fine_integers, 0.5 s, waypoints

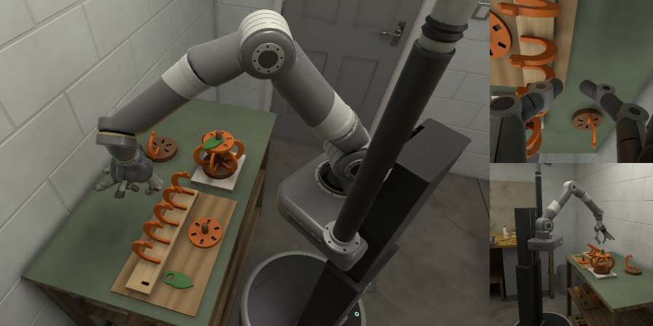R 459 433 201, 17 -11 -98, 77 63 6, 20, tips 0 -23 175, 30 122 159, 0 21 178, -30 123 159. Base. Camera -196 623 971, 50 -48 -72, -66 -75 4
45934,43274,20065,12728,26531,-360,2044,0,-2274,17548,3034,12212,15933,0,2100,17816,-3034,12279,15877,0,0,0

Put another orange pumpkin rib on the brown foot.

37553,48567,20058,-1231,29635,891,2066,0,-2284,17543,3034,12519,15620,0,2157,17811,-3034,12474,15694,19,0,1
